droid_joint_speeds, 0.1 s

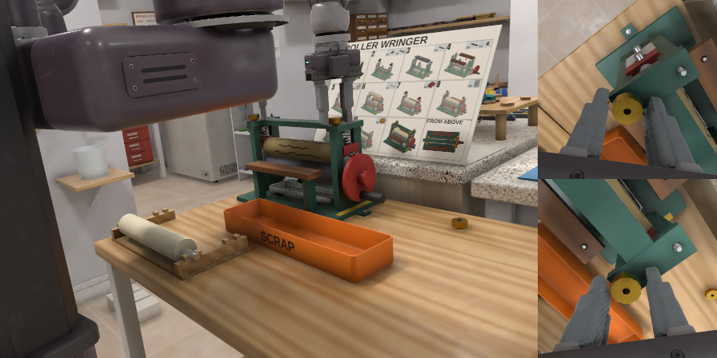R joints -17 26 49 65 1 39 145, 473 -57 201, 0 1 -100, 78 -62 0, 36. L joints 0 42 22 80 0 37 -145, 513 190 201, -1 0 -100, 57 -82 0, 36. Torso joints 863. Base. Camera -281 -523 324, 73 63 -26, 63 -77 -10

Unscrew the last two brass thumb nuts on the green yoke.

[0.01, -0.01, 0.00, 0.01, 0.00, 0.00, 0.00, 1.00, 0.00, 0.01, -0.01, -0.01, 0.00, 0.02, -0.01, 1.00, 0.000, 0.000, 0.000, 0.00]
